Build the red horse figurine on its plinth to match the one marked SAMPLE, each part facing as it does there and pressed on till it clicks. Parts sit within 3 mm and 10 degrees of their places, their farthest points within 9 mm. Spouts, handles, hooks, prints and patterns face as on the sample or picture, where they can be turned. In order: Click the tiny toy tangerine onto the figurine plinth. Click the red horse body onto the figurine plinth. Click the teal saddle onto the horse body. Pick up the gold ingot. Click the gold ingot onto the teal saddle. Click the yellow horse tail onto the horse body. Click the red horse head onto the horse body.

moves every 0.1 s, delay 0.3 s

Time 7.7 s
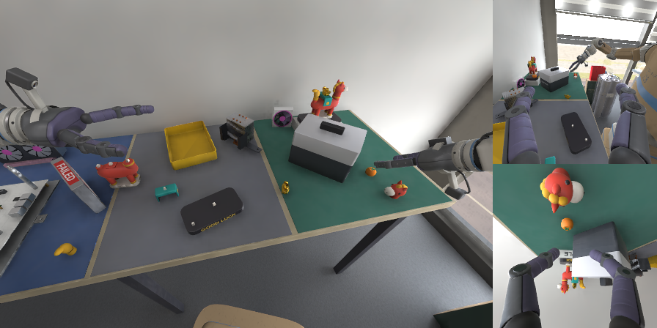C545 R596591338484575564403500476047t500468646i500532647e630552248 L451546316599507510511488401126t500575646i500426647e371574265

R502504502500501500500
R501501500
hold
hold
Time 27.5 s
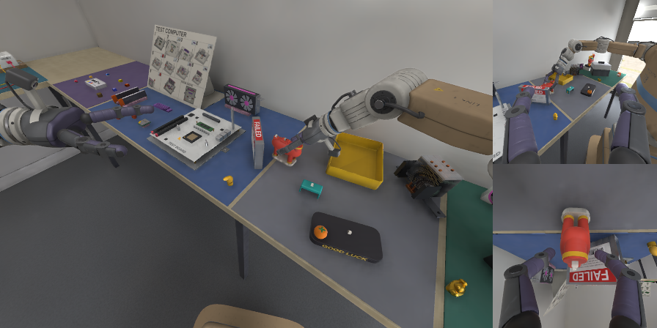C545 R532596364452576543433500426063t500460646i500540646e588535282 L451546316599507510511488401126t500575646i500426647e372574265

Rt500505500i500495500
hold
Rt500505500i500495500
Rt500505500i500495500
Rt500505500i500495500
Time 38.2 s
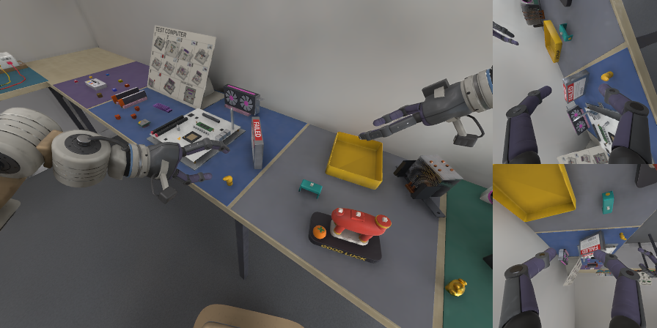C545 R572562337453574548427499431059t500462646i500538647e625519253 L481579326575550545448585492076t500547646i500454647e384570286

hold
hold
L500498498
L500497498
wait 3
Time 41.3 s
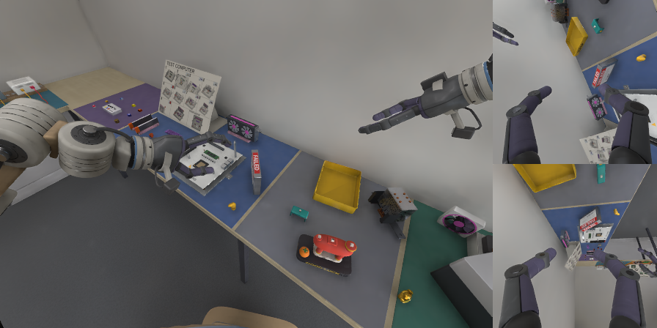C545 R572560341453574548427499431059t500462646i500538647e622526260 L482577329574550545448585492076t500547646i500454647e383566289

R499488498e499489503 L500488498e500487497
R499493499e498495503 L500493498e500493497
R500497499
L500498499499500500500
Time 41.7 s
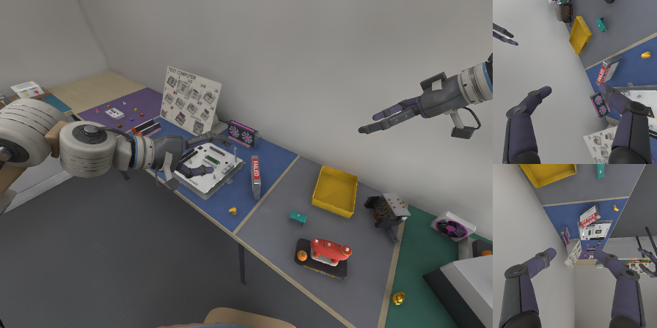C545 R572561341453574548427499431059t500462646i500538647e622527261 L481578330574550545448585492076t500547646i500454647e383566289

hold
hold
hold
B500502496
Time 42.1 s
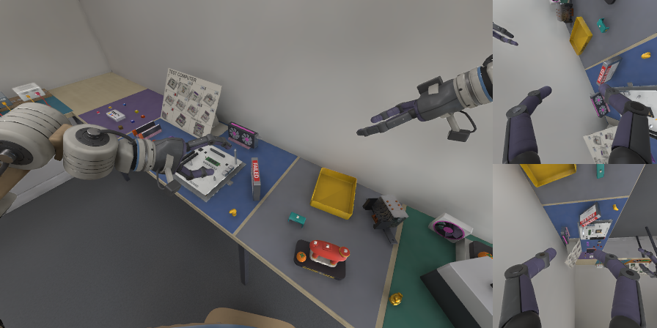C545 R572562341453574548427499431059t500462646i500538647e622528261 L481579330574550544448585492076t500547646i500454647e383567289

B499506484
B498512469
B498517456
B498522445
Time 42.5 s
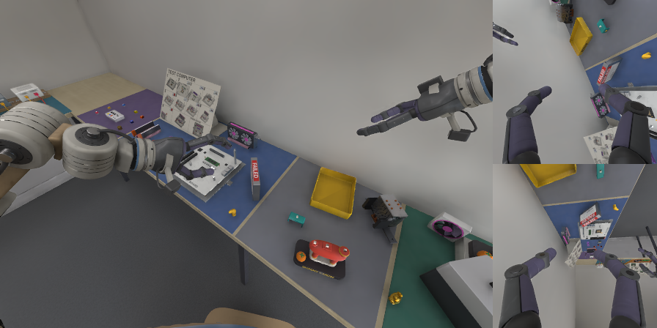C545 R572562341453574548427499431059t500462646i500538647e622528262 L481578330574550544448585492076t500547646i500454647e382566287

B497525437
B497527432
B497528429
B497526433
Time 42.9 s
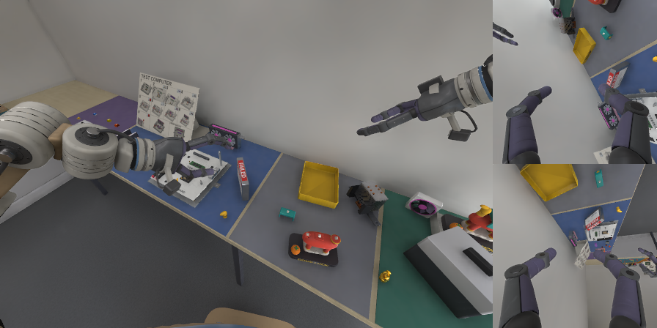C545 R572562341453574548427499431059t500462646i500538647e622528261 L481578330574550544448585492076t500547646i500454647e383566289

L500499499 B498523440
B498521448
B498515461
B499509475
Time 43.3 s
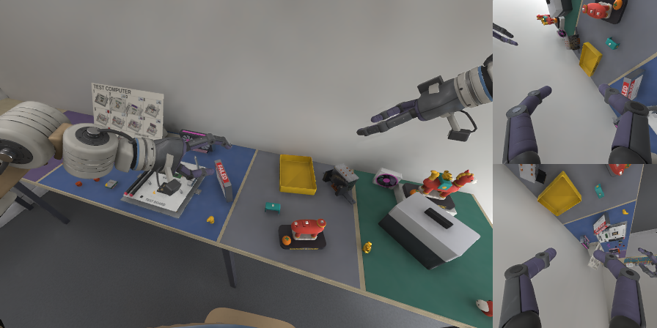C545 R572562342454574548427499431059t500462646i500538647e623528261 L482578330574550544448585492076t500547646i500454647e383567289

B500504489
hold
hold
hold
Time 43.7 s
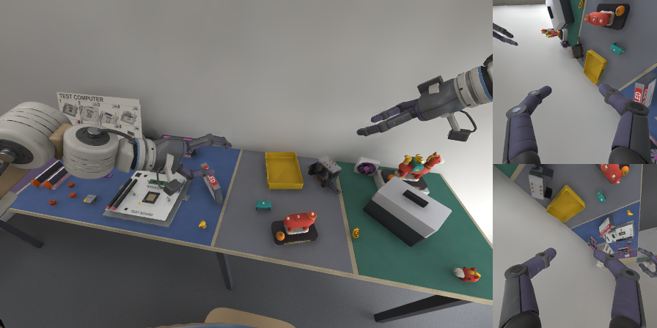C545 R572562342454574548427499431059t500462646i500538647e623528261 L482579330574550544448585492076t500547646i500454647e383567289

hold
L505507500502499503500
L512517502504499507500
L517526504505498510500
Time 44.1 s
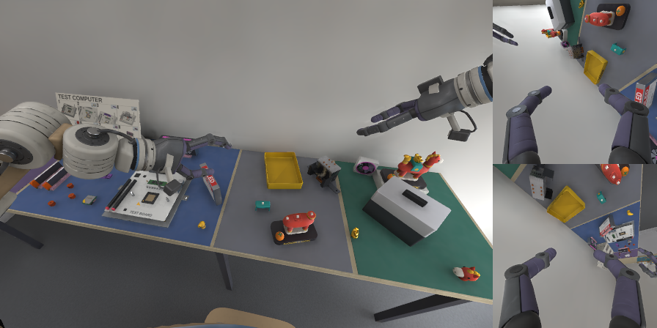C545 R572562341453574548427499431059t500462646i500538647e622528261 L482579330574550545447585492076t500547646i500454647e383567289

L521531505505498513500e532510519
L523536506506498515500e537507520
L524539506507498516500e539506518
L524541506506498517500e541507516
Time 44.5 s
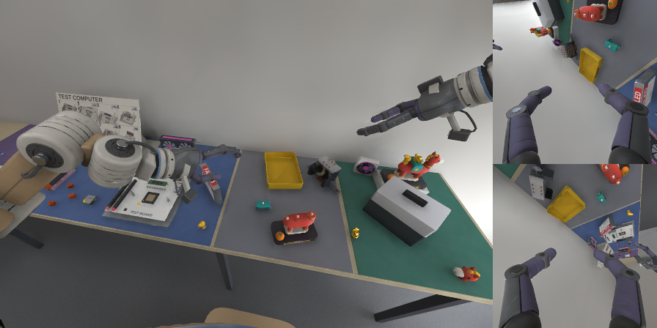C545 R572562341454574548427499431059t500462646i500538647e622528261 L488590332566557549436577496076t500547646i500454647e394571295

L524541507506498517500e544509511
L523540507506498517500
L521539506505499518500
L520537505504499518500
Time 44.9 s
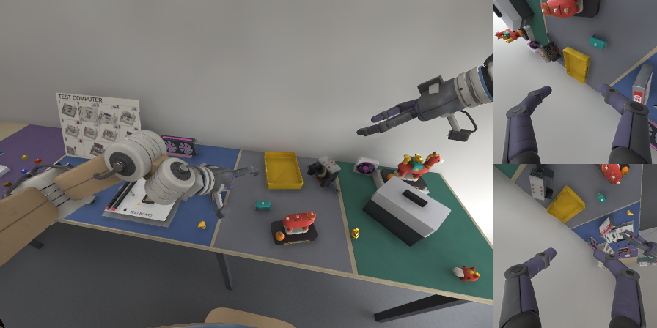C545 R572562341454574548427499431059t500462646i500538647e622528261 L499609336549566557419559501076t500547646i500454647e411575301

L519535505503499517500
L517534505502499517500
L514530505502499517500
L512525504502500517500
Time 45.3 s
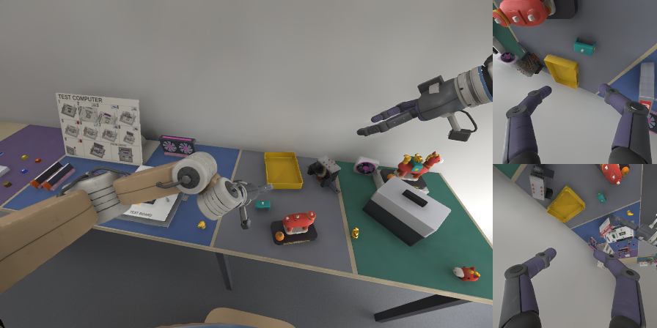C545 R572562341454574548427499431059t500462646i500538647e622528261 L509628339527574562405532503076t500547646i500454647e430578302

L509520503501500515500
L506515503501499512500
L503511502500500509500
L502510501500500506500
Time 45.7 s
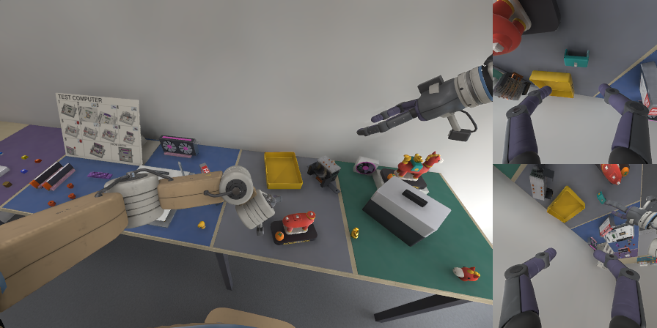C545 R572562341453574548427499431059t500462646i500538647e622528261 L513639342508576564400508503076t500547646i500454647e448577300

L501509501
L500505500
L499501500
hold
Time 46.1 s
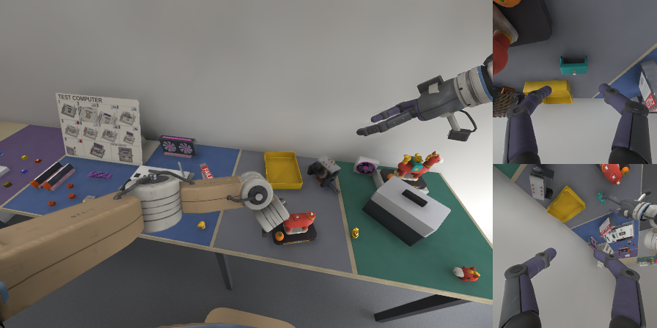C545 R572562341453574548427499431059t500462646i500538647e622528261 L514644343502576565400500503076t500547646i500454647e455576297

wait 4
L498498498
hold
hold
L498499499
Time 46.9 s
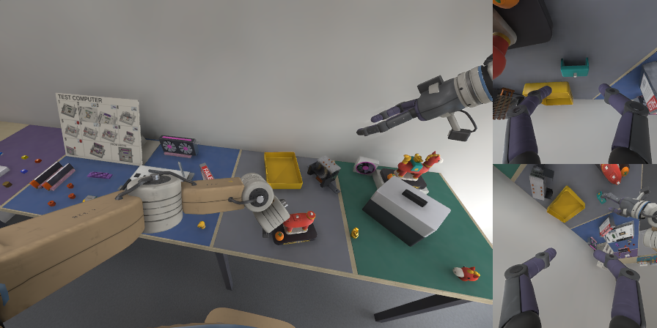C545 R572562341453574548427499431059t500462646i500538647e622528261 L515644343502576564400500503076t500547646i500454647e455576297

hold
L498503501
L498510504499501500500
L499515506
L499517507
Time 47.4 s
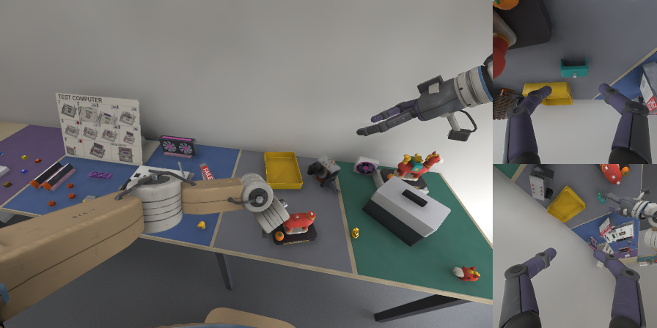C545 R572562341453574548427499431059t500462646i500538647e622528261 L514646343502577564400500503076t500547646i500454647e455576297

L499516506
L499512504
L499509503
L499506502
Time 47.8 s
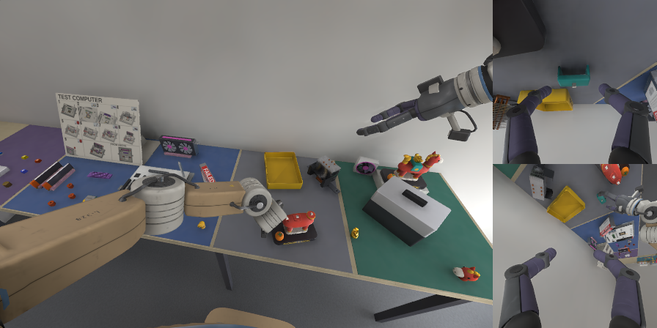C545 R572562341453574548427499431059t500462646i500538647e622528261 L514653346502577564400500504076t500547646i500454647e457576296

L499503501
hold
hold
hold
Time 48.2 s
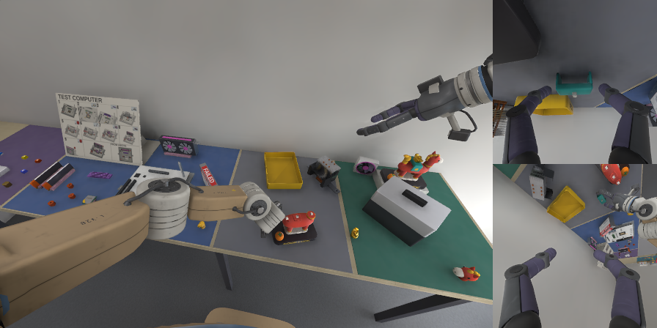C545 R572562341453574548427499431059t500462646i500538647e622528261 L514656348503577564400500504076t500547646i500454647e459577295

Lt500496500i500505500
hold
Lt500496500i500505500
Lt500496500i500505500
Lt500495500i500505500
Li500505500
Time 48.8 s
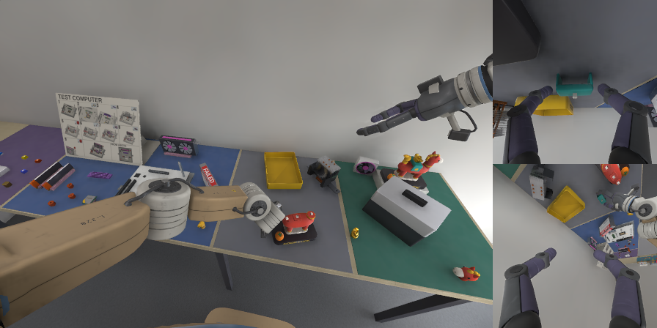C545 R572562341453574548427499431059t500462646i500538647e622528261 L514656348503577564400500504068t500543646i500459647e459577295

Lt500495500i500505500
Lt500495500i500505500
Lt500495500i500505500
Lt500495500i500505500
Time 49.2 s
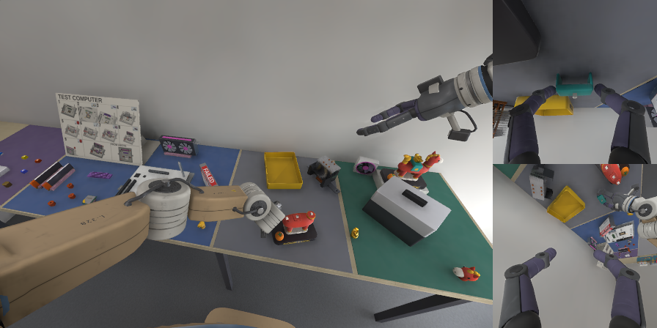C545 R572562341453574548427499431059t500462646i500538647e622528261 L514656348503577564400500504058t500538646i500464647e459577295

Lt500491498i500513497
Lt500482495i500527492
L498497499t500474492i500538486
L499490498
L500483498500502500500t500474492i500539486
L501478496500508500500
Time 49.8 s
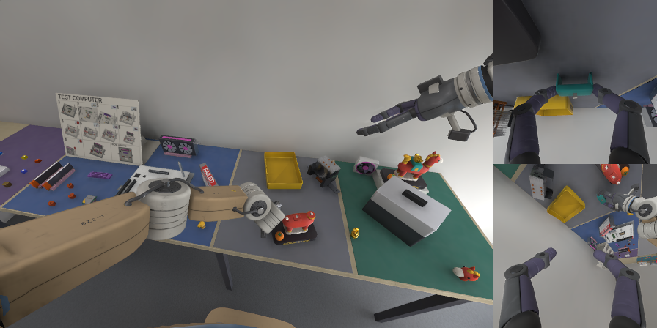C545 R572562341453574548427499431059t500462646i500538647e622528261 L514656348503577564400500504050t500534646i500467646e459577295

L501475495500514500500
L503474493500517500500
L506473492500518500500
L508474491500519500500e486481514
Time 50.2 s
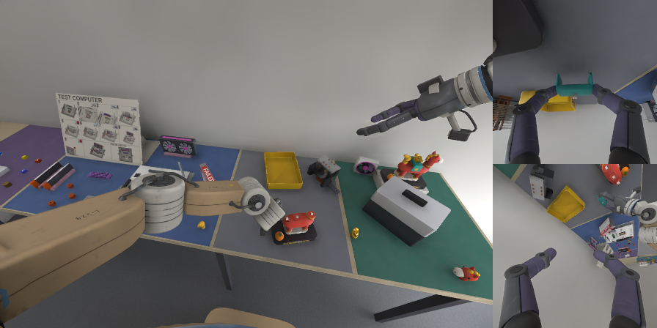C545 R572562341453574548427499431059t500462646i500538647e622528261 L515649347508577563401500512049t500533646i500467646e453574300

L510477489500519500500
L510479488500518500500
L511480488500518500500
L512482488500519500500
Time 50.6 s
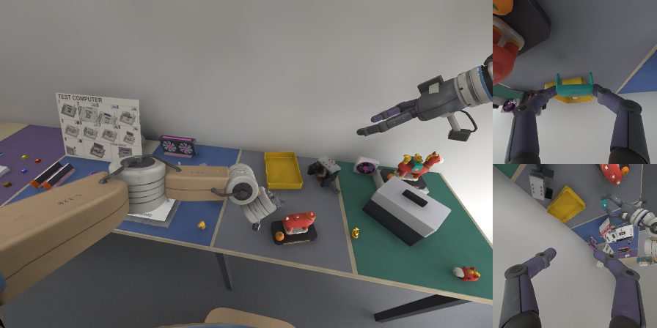C545 R572562341453574548427499431059t500462646i500538647e622528261 L519638343525577559408500540049t500533646i500467646e445566306

L513484487500519500500
L513486486500519499500
L513488487500518499500
L512491487500518500500
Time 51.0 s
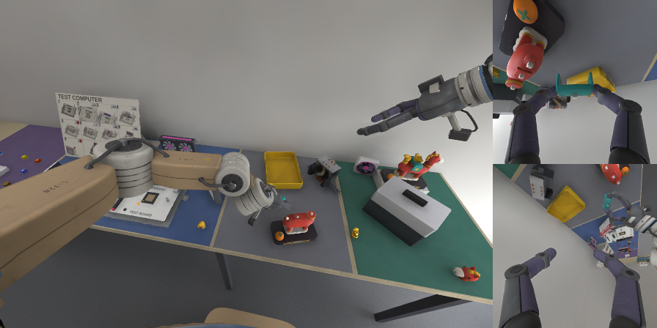C545 R572562341453574548427499431059t500462646i500538647e622528261 L526630337542577548425499566049t500533646i500467646e442561309

L513493487500519500500
L511497488499519500500
L511499489499519499500
L509501491500518499500e503497500
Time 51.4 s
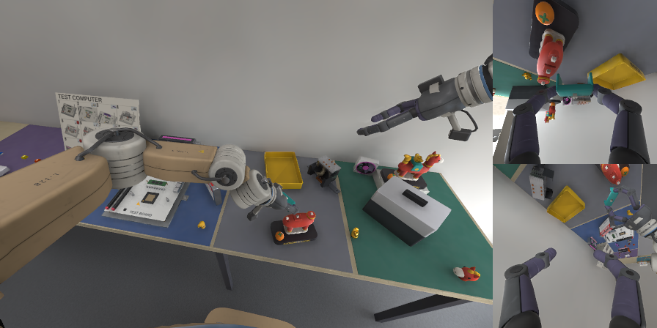C545 R572562341453574548427499431059t500462646i500538647e622528261 L532626332553577537444499583049t500533646i500467646e440557310

L507503492500518500500e505496500
L506505493500516500500e506499499
L504507495500513499500e506502499
L502508496500510499500
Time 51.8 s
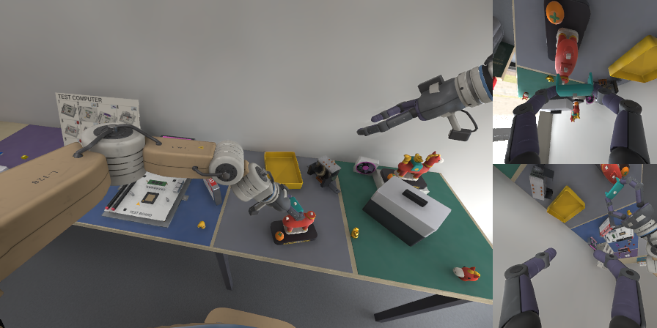C545 R572562341453574548427499431059t500462646i500538647e622528261 L537628327561577518473500596049t500533646i500467646e441556310

L500508497500506500500
L500507498
L500506498
L499503499
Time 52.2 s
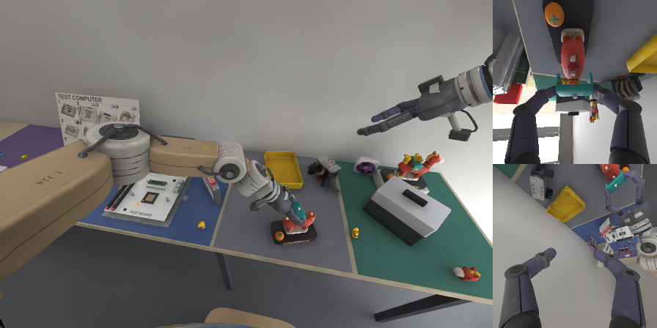C545 R572562341453574548427499431059t500462646i500538647e622528261 L539631325564577508488500599049t500533646i500467646e443556310

L498501499
hold
hold
hold
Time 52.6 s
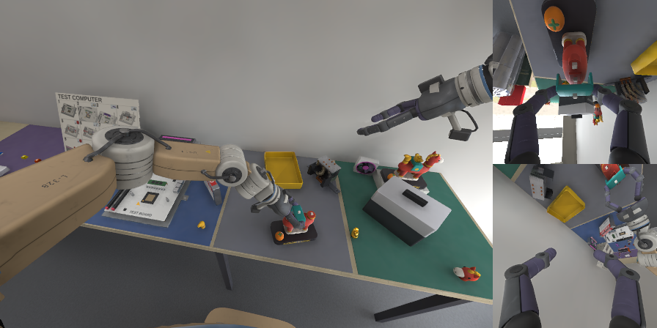C545 R572562341453574548427499431059t500462646i500538647e622528261 L539633325564577508488500599049t500533646i500467646e444558309

L499501500501500501500
L499503500501500502500
L499503499
L499503499
L499503499
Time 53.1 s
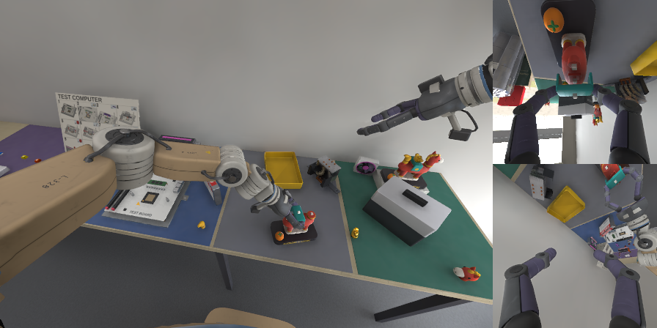C545 R572562341453574548427499431059t500462646i500538647e622528261 L539634325563577508488499599049t500533646i500467646e445558309

L499502499
L499502499
L499502499
L498503499
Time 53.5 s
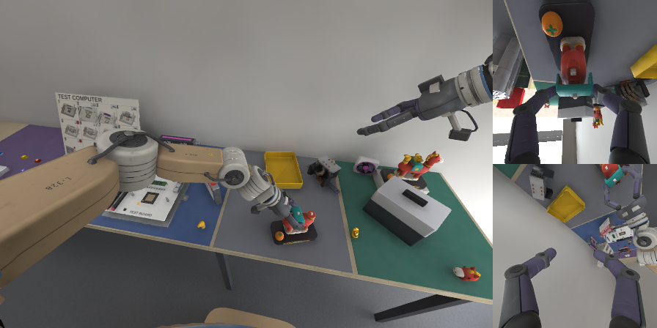C545 R572562341453574548427499431059t500462646i500538647e622528261 L539636325562578508488499599049t500533646i500467646e445559308

L498505499
L498507499
L498508499
L498509499
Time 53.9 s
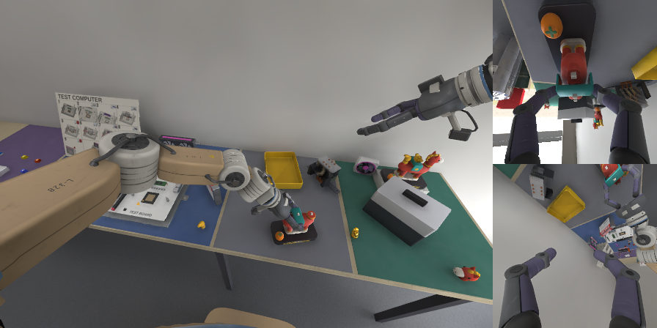C545 R572562341453574548427499431059t500462646i500538647e622528261 L540638326563577508488499599049t500533646i500467646e446560308

L498510499
L498510499
hold
hold
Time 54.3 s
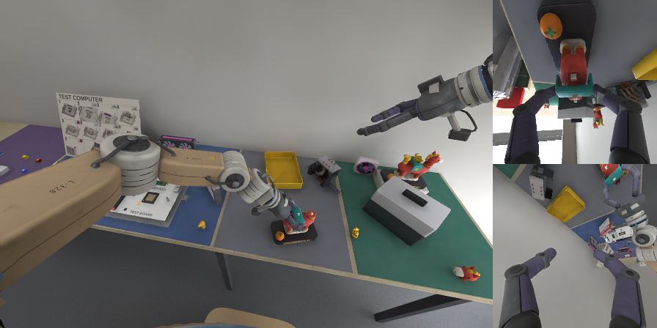C545 R572562342453574548427499431059t500462646i500538647e622528262 L540638326563577508488499599049t500533645i500467646e446561309

hold
L498506499
L498502499
L498500499
L498497499
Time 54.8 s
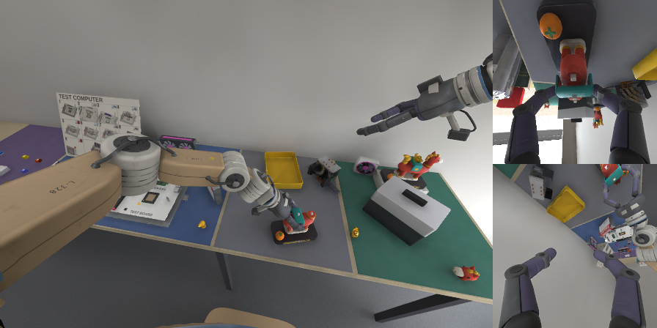C545 R572562342453574548427499431059t500462646i500538647e622528262 L540638326563577508488499599049t500533645i500467646e446561309

L498495499
L498493499
hold
hold
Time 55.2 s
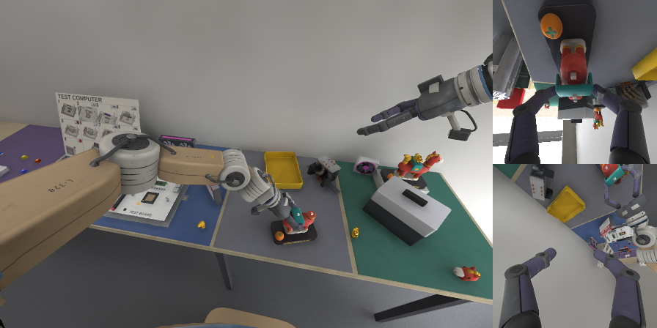C545 R572562341453574548427499431059t500462646i500538647e621528261 L539637325562578508488500599049t500533646i500467646e445560308

L499495498
hold
hold
hold
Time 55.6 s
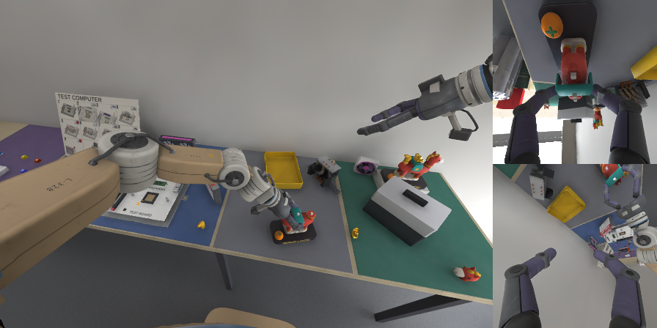C545 R572562341453574548427499431059t500462646i500538647e622528260 L539637325562578508488499599049t500533646i500467647e445559308

hold
L498500499
L498502499
L499501498
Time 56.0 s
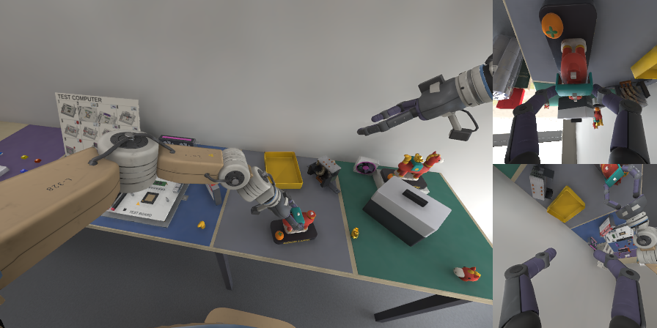C545 R572562341453574548427499431059t500462646i500538647e622528260 L539637325562578508488499599049t500533646i500467647e445559308

hold
hold
R501501495498506499500t500506500i500494500e501496498 Lt500480495i500529491
R503505491496513498500t500502500i500497500e503493495 Lt500493499i500511498
R504510489495516498500t500510499i500484498e504495494 Lt500501500i500499500
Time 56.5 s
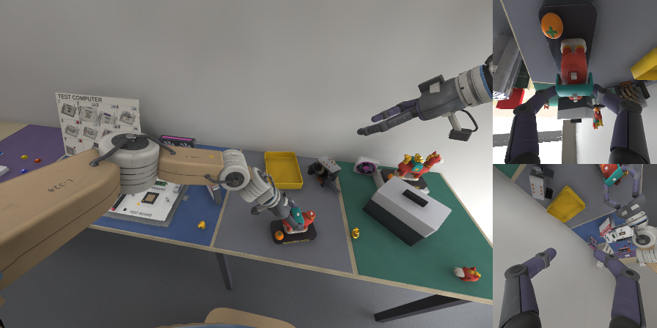C545 R572562341453574548427499431059t500462646i500538647e622528261 L539637326562578508488499599049t500533646i500467646e446560308

R505516487495517498500t500505500i500495500e504499495 L498498498t500503500i500497500
R506523486496517498500i500495500e504501495 L493491498t500504500i500494500
R506529486496517498500t500503501i500499501e505504495 L485483499t500509500i500488500
R506534485496518498500t500508498i500487497e503508498 L474477502t500509500i500491500
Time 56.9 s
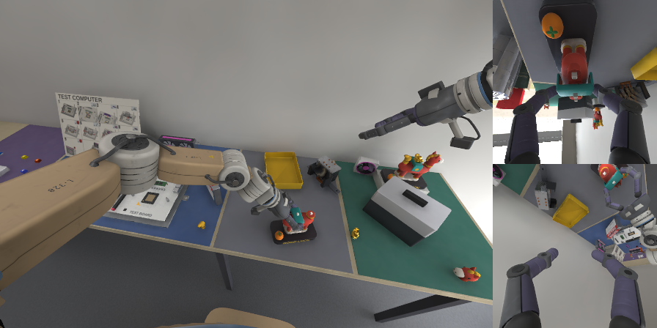C545 R575567337467579552414497450041t500470645i500528646e624526257 L539637326562578508488499599054t500537646i500466647e445560308

R506538485497518498500t500502500i500498500 L464475505500500499500t500505500
R506541484498518498500t500507498i500489497 L457474507
R507543484498517499500t500497501i500505501 L454476508500500499500
R508545484499518499500t500498501i500505501 L452478509500500499500
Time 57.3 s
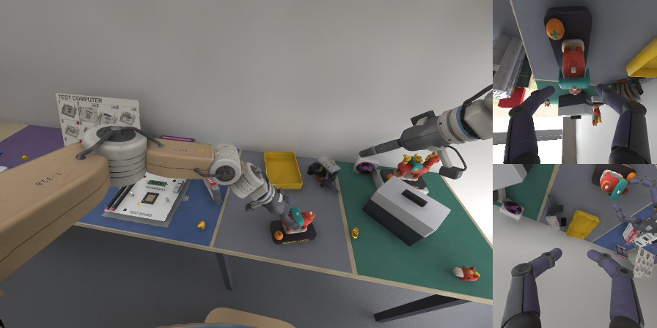C545 R578581332481582554404497472032t500475645i500523645e626530256 L531630327563577509487499599071t500545646i500457647e433554312

R507544485500517498500 L452481509499501499500e457483495
R507546485500517498500 L451482509499501498500
R506545486501517498500 L454485508
R506545487502518498500e487524512 L460488508500500499500
